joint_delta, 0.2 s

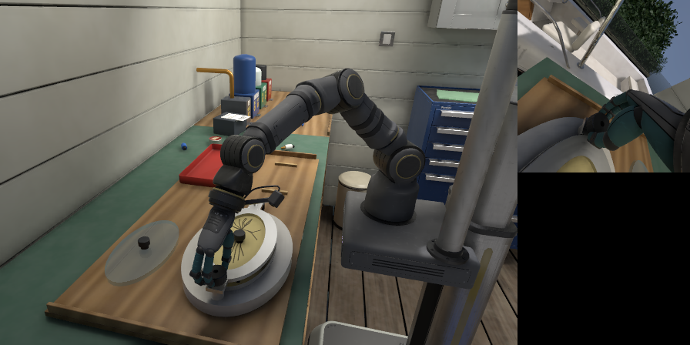R joints -21 40 40 77 -16 36 -16, 397 459 95, 0 -1 -100, 29 96 -1, 31, tips 13 18 104, 18 61 105, 3 62 105. Torso joints 526. Base. Camera 214 905 516, 22 -88 -42, -97 -25 1

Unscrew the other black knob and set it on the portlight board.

R500501500498500500500485t501515496i500491498m500497499 B500500500
